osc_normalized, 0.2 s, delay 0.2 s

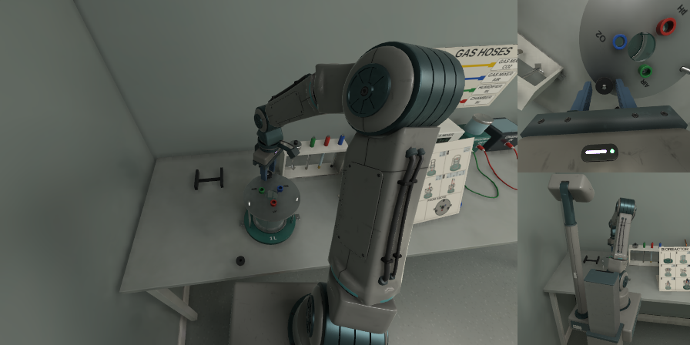R 500 121 183, 0 -1 -100, -83 56 -1, 41. Base. Camera 2 151 734, 67 0 -74, 1 -100 0

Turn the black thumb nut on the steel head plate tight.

[-0.001, -0.003, -0.006, 0.002, 0.011, 0.660, 0.26, 0.000, 0.000, 0.000]
